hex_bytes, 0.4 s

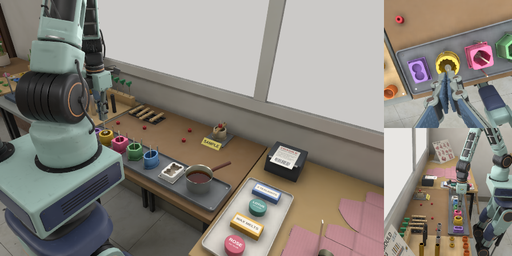R -339 501 909, 0 100 -1, 83 -1 -56, 1. Base. Camera 634, 1 52 86, 100 -3 0

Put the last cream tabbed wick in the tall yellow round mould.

8067FB98E8078127FEFFE800800800
